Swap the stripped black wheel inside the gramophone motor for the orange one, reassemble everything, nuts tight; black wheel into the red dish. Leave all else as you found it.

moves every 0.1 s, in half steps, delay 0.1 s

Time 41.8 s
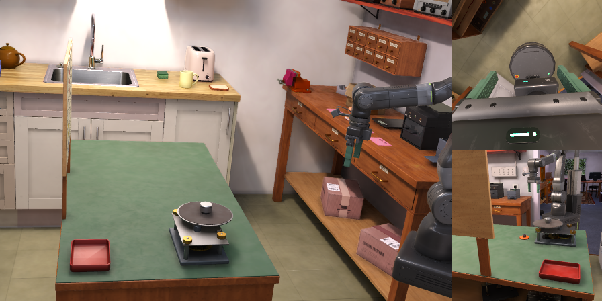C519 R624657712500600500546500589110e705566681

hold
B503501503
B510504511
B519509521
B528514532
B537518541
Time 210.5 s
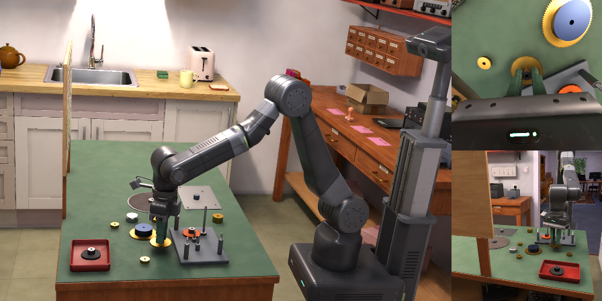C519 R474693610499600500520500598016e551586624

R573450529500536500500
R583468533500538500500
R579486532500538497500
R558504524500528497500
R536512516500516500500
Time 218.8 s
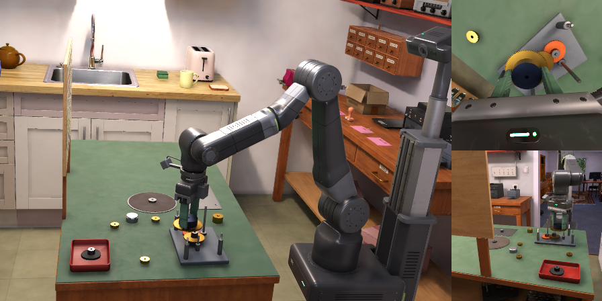C519 R493680611499600500537500593052e569575631

R534514482500498500500
R514508493
R504500498
hold
hold
hold
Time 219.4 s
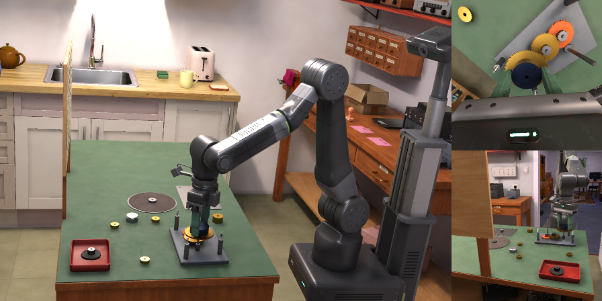C519 R499683607500600500536500593052e574573630

R503502503
R503506503
R502508501
R502508501
R502508501
R502506501
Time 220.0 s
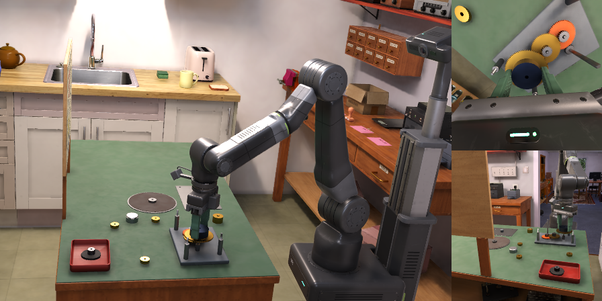C519 R500685607500600500536500593052e573574629

R502506501
R502506501
R502508501
R502508501
R502508501
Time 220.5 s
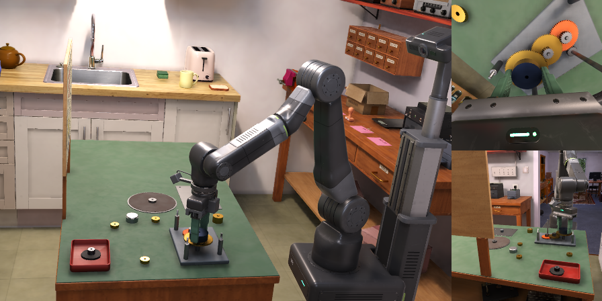C519 R499688607500600500536500593052e571575628

R502506501
R503506500
R503506500
R502504501
hold
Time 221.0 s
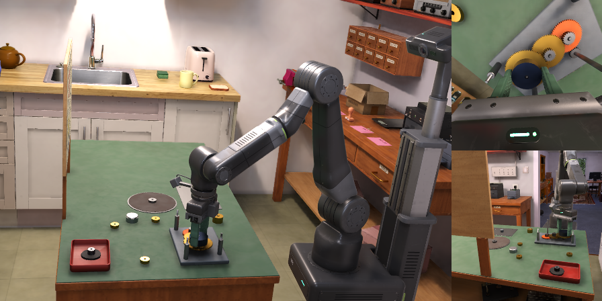C519 R500691607500600500536500593052e570575628

hold
R502500501500498500515
hold
R502500501500500500500
hold
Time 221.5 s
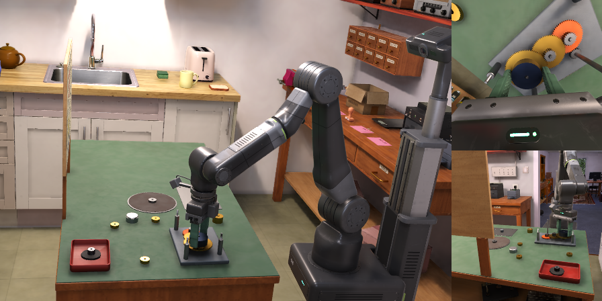C519 R500692607500600500535500594065e569575627

hold
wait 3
R502474501
R502448501
R502432504
R502426510500500500472
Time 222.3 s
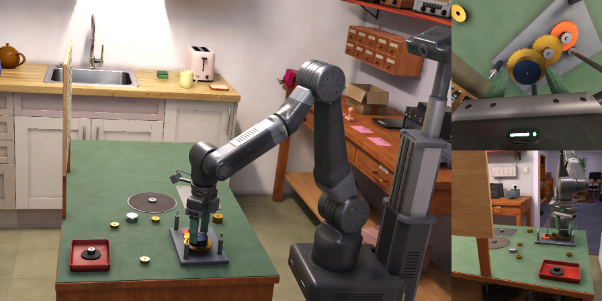C519 R499686607500600500536500593067e572574629

R501430533500498500500
R498442560500494500500
R497462582500492500500
R498480594500492500500
R497494598500492500500
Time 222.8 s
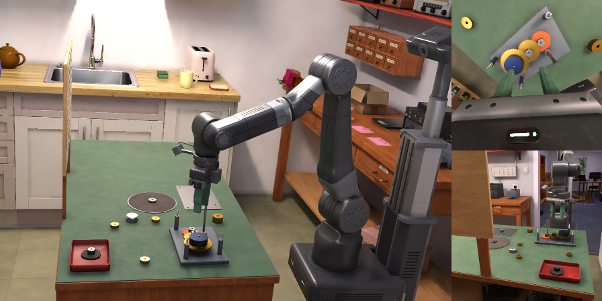C519 R499670619500600500532500595039e580570637

R497504601501492498500
R497512601503490500500
R495516600502490501500
R495518600500492500500
R497522598501492498500
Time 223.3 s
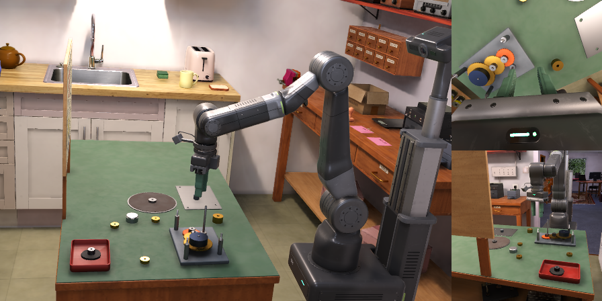C519 R497671647500600499524501597039e580570644

R496524595503492500500
R496526595502492501500
R496530595502492501500
R496532595502492501500
R496534592502492501500
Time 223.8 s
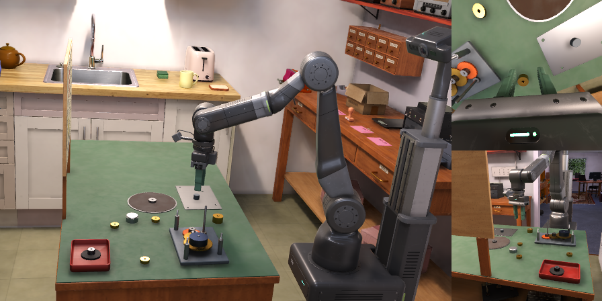C519 R496679674500600499516501599039e572572652

R496538590500492500500
R497540585501492498500
R498542578503492500500
R499536555502494501500
R502528531
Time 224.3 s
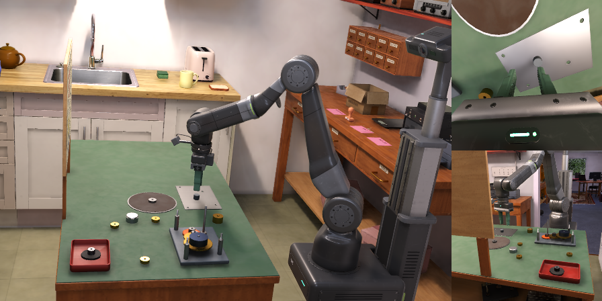C519 R494690698500600500508500600039e561578662

R501514511
R502504501
hold
hold
hold
hold
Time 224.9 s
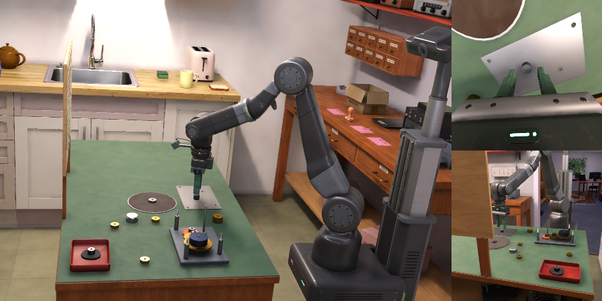C519 R494694703500600500507500600039e558580665

R501498496
hold
hold
hold
R503514500
R503530500
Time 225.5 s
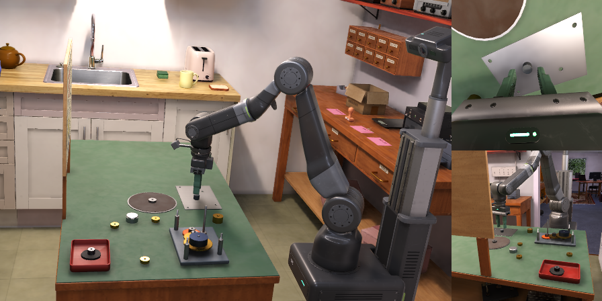C519 R494694702500600500507500600039e558579665

R501532498
R501524498
R501512498
hold
hold
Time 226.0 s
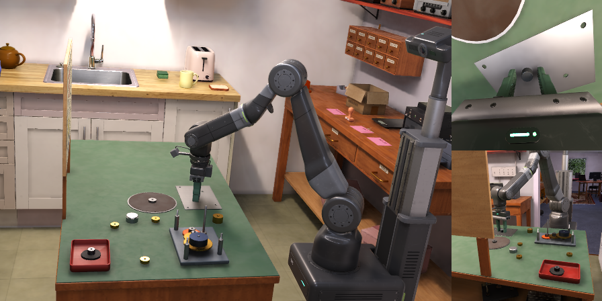C519 R494701702500600500507500600039e554582666

R503498500500500500469
hold
hold
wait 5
R501486498
R501472496
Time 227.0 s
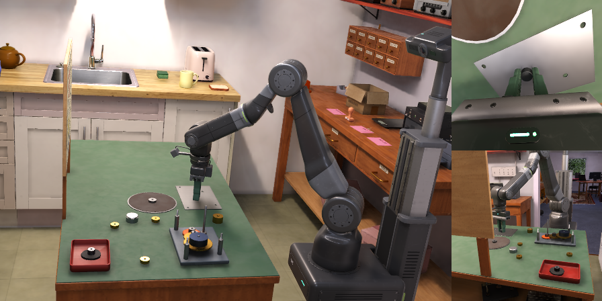C519 R494701702500600500507500600020e554582666

R503446487502500501500
R504422474
R502416452
R504426432
R505438419
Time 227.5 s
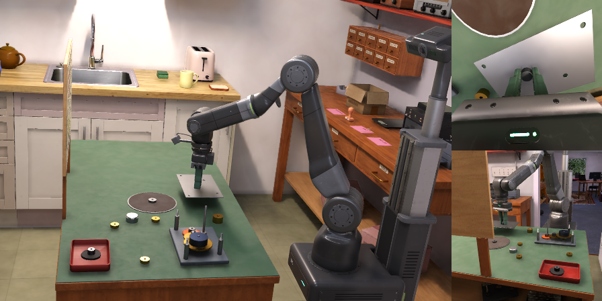C519 R494686696500600500507500600020e563576661

R505446412
R505454406
R506460405
R506466402
R506470402
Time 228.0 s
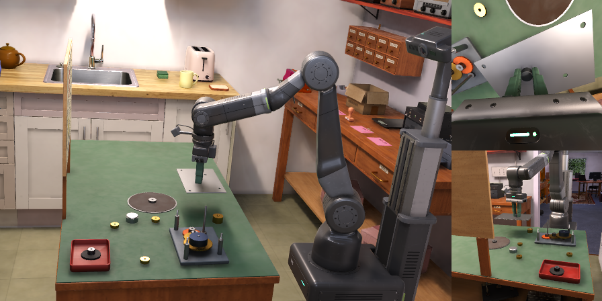C519 R495673672500600500507500600020e575571651

R505476400
R505478400
R506482399
R506486399
R505490398
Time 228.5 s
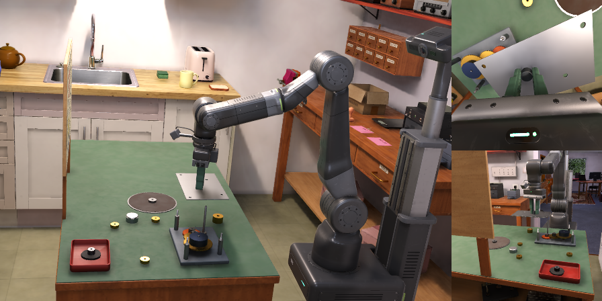C519 R497667645500600500507500600020e581570644

R503494399
R503502402
R504510410
R506518436
R503522463
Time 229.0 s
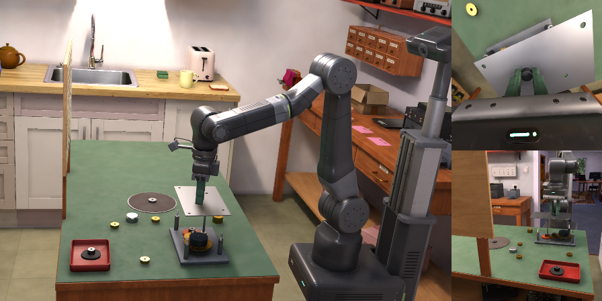C519 R498667617500600500507500600020e580570637

R502512486
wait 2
R502496501
hold
R500496503
R502496504
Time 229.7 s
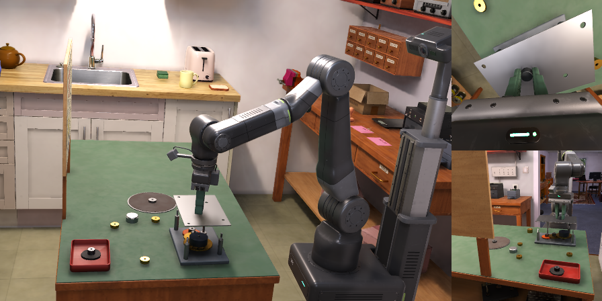C519 R498671612500600500507500600020e578571634

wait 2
R502496501
hold
R502498501
R503502503
R503506503
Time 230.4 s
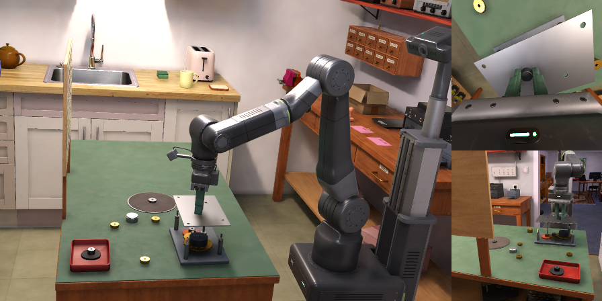C519 R498671613500600500507500600020e578571634

R502506501
R503506500
R503506500
R502506501
R502506501
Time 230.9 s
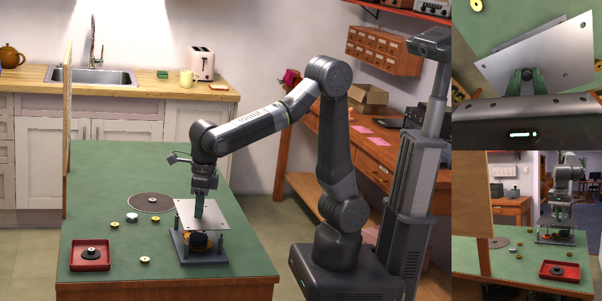C519 R498674613500600500507500600020e577572634

R503504503
R503504503
R502506501
R503506500
R503506500
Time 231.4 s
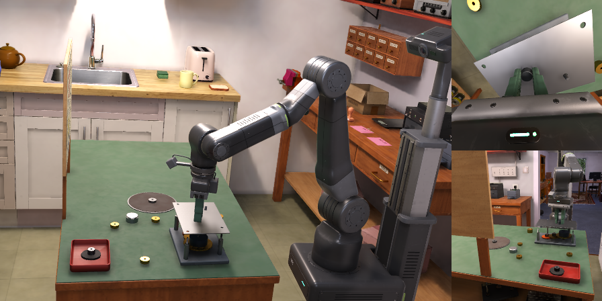C519 R498677613500600500507500600020e576572633

R503506503
R503506503
R502506501
R502506501
R502506501
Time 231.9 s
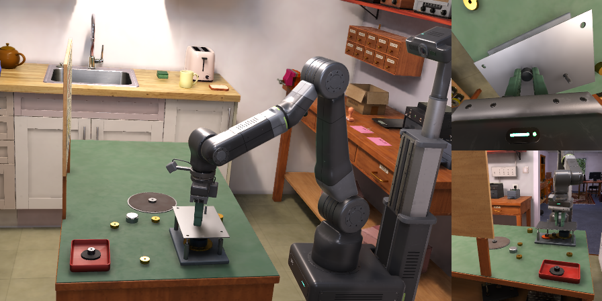C519 R498680613500600500507500600020e574573632

R502506501
R503506500
R503506500
R503506503
R503506503
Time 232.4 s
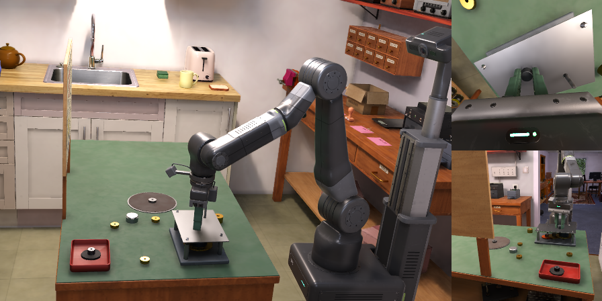C519 R498684613500600500507500600020e573573632

R502504501
R502502501
hold
hold
R503502500500498500515
hold
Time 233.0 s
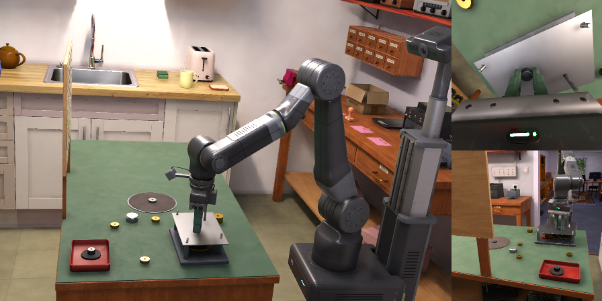C519 R498685613500600500507500600020e572574631

R502502501500500500500
R502500501
hold
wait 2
R502478501
R500458500500498500508
